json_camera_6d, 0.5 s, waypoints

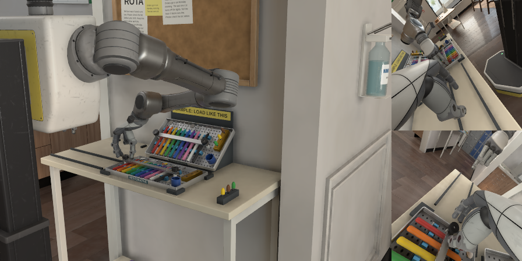R -262 89 1648, 1 97 25, -82 -14 56, 41, tips 14 22 134, 26 78 135, 7 79 134, -11 43 68. L -503 -5 1757, 1 97 25, -81 -14 57, 26, tips 14 -21 134, 16 -80 136, 7 -47 81, -11 -43 71. Camera 545, -1 -97 -25
{"right": {"position": [-0.262, 0.089, 1.648], "rotation": [-0.576, 0.211, -0.790, -0.818, -0.138, 0.559], "gripper": 0.041, "thumb": [0.014, 0.022, 0.134], "index": [0.026, 0.078, 0.135], "middle": [0.007, 0.079, 0.134], "ring": [-0.011, 0.043, 0.068]}, "left": {"position": [-0.503, -0.005, 1.757], "rotation": [-0.586, 0.208, -0.783, -0.810, -0.136, 0.570], "gripper": 0.026, "thumb": [0.014, -0.021, 0.134], "index": [0.016, -0.080, 0.136], "middle": [0.007, -0.047, 0.081], "ring": [-0.011, -0.043, 0.071]}}

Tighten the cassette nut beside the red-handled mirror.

{"right": {"position": [-0.262, 0.091, 1.648], "rotation": [-0.241, 0.249, -0.938, -0.970, -0.046, 0.237], "gripper": 0.039, "thumb": [0.014, 0.022, 0.134], "index": [0.026, 0.079, 0.135], "middle": [0.007, 0.078, 0.135], "ring": [-0.011, 0.043, 0.072]}, "left": {"position": [-0.503, -0.005, 1.757], "rotation": [-0.586, 0.208, -0.783, -0.810, -0.137, 0.570], "gripper": 0.026, "thumb": [0.014, -0.021, 0.134], "index": [0.016, -0.080, 0.135], "middle": [0.007, -0.047, 0.081], "ring": [-0.011, -0.044, 0.072]}}
